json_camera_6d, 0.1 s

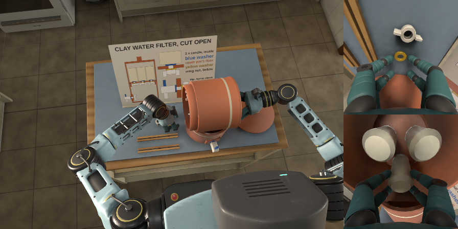R 200 -22 969, -96 23 18, -13 -90 41, 36, tips 19 -26 131, 19 26 131, -19 24 130, -19 -24 131. L 4 30 1136, 31 27 91, -11 -94 32, 27, tips 19 21 131, 19 -22 131, -19 -22 131, -19 21 131. Base. Camera 1941, 0 -32 -95
{"right": {"position": [0.200, -0.022, 0.969], "rotation": [-0.259, -0.370, -0.892, -0.133, -0.901, 0.412], "gripper": 0.036, "thumb": [0.019, -0.026, 0.131], "index": [0.019, 0.026, 0.131], "middle": [-0.019, 0.024, 0.130], "ring": [-0.019, -0.024, 0.131]}, "left": {"position": [0.004, 0.030, 1.136], "rotation": [-0.944, 0.201, 0.263, -0.112, -0.942, 0.316], "gripper": 0.027, "thumb": [0.019, 0.021, 0.131], "index": [0.019, -0.022, 0.131], "middle": [-0.019, -0.022, 0.131], "ring": [-0.019, 0.021, 0.131]}, "base": [0.000, 0.000, 0.000]}

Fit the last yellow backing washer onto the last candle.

{"right": {"position": [0.192, -0.022, 0.969], "rotation": [-0.257, -0.370, -0.893, -0.133, -0.902, 0.412], "gripper": 0.020, "thumb": [0.018, -0.009, 0.126], "index": [0.022, -0.001, 0.121], "middle": [-0.016, -0.001, 0.121], "ring": [-0.016, 0.001, 0.121]}, "left": {"position": [0.004, 0.031, 1.138], "rotation": [-0.943, 0.202, 0.265, -0.112, -0.941, 0.321], "gripper": 0.029, "thumb": [0.019, 0.023, 0.131], "index": [0.019, -0.022, 0.131], "middle": [-0.019, -0.022, 0.131], "ring": [-0.019, 0.022, 0.131]}, "base": [0.000, 0.000, 0.000]}
